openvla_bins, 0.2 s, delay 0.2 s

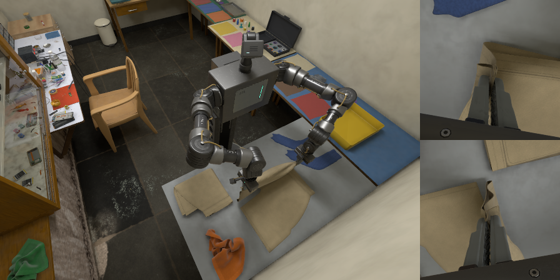R 186 249 1076, -1 56 83, -49 -72 49, 4. L 565 139 1288, -1 57 82, 50 72 -49, 5. Base. Camera 2038, 1 -56 -83

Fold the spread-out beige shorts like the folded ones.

123 120 133 128 128 128 0 122 120 134 128 128 128 0 140 128 128
